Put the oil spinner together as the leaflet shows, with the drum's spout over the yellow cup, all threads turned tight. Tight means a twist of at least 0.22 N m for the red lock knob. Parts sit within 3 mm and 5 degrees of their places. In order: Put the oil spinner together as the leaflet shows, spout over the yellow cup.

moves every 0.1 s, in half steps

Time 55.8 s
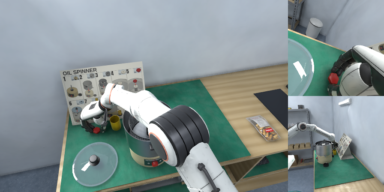C545 R432689378500600500402500520034t522539677i534594678m509594678r486557594l470556585e515577299

Rt500504500i500495500m500495500
Rt499500500i500495500m500495500
Rt500499500i500500499m500495500
Rm500494500
Rt501506499i499496499m500498499
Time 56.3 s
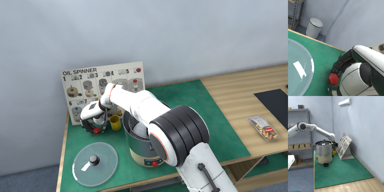C545 R432689378500600500402500520030t521538677i534592678m509588679r486557594l470556585e515577299

Rt501516496i499491499m500495497r500500497l500500497
Rt501518496i499491499m500495497r500500496l501500496
R502486496t501519495i499491498m499493497r500500496
R504468497t502519495i498490497m499492497r500500496l501501496
R511442495500494500500t503521494i498489496m499491496r500500496
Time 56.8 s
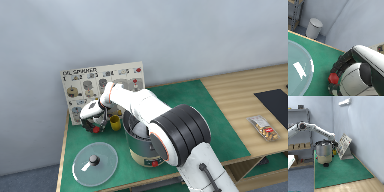C545 R432686377500600500402500520026t520541676i534590678m509588678r486557589l471556580e516575298

R523424491500486500500i498488496r500501496l500501497
R536410484500478500500t503522494i498487496m500490496r500501496l500501497
R547404480500472500500t503525493i498486496m500489496r500501496l500501497
R551400480498470500500t504527492i498485496m500489495r499501496l500501497
R551402478498468498500r499501497l500501497
